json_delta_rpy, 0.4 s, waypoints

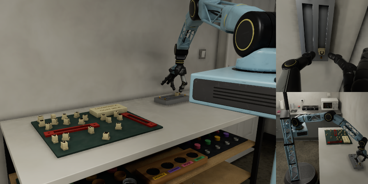R 717 -617 82, 5 -1 -100, 98 -18 5, 39, tips 0 -33 176, 30 124 157, 0 29 178, -30 124 157. Base. Camera -106 765 395, 64 -74 -21, -75 -66 2

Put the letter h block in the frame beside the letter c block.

{"arm": {"position": {"x": 29.2, "y": 132.2, "z": 7.0}, "rotation": {"roll": 0.0, "pitch": 0.0, "yaw": 10.6}, "thumb": {"thumb_x": 0.0, "thumb_y": 1.2, "thumb_z": -0.1}, "index": {"index_x": 0.0, "index_y": -0.8, "index_z": 0.4}, "middle": {"middle_x": 0.0, "middle_y": 0.8, "middle_z": -0.1}, "ring": {"ring_x": 0.0, "ring_y": 0.0, "ring_z": -0.2}}}
